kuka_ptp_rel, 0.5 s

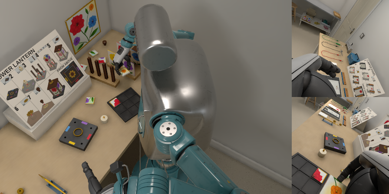R joints -43 34 47 142 82 -80 -26, 214 -334 168, -9 14 -99, 82 57 0, 29, tips 16 14 124, 15 73 125, 6 45 62. L joints 88 125 -41 126 114 -60 103, 317 429 575, 69 -64 -33, -55 -76 34, 96, tips 15 12 123, 21 -106 124, 4 -106 125. Torso joints 384. Base. Camera 136 687 1279, -2 -60 -80, -100 6 -2

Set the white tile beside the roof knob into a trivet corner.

R: PTP_REL {A1 -1.81, A2 -6.57, A3 -12.49, A4 -6.38, A5 -9.65, A6 7.92, A7 -11.40}
R: GRIP(14.2)
